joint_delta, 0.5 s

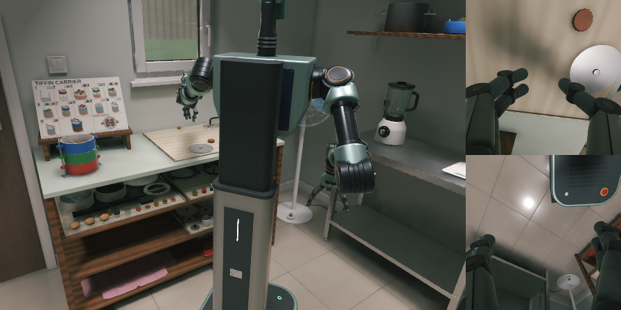R joints -50 17 139 11 -87 -77, 162 -268 794, 0 0 -100, 0 100 0, 126, tips 0 -75 146, 12 74 147, -12 74 147. L joints 50 36 48 23 -103 36, 570 567 954, 0 0 -100, -50 -87 0, 40, tips 0 29 145, 12 -28 147, -12 -28 146. Torso joints 742. Base. Camera -1031 -291 1465, 87 32 -38, 36 -93 3

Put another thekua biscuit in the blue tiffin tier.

R498494502495500496500i500500500m500500500 L498502501504501500501t500500500i500501500m500500500 B523464447
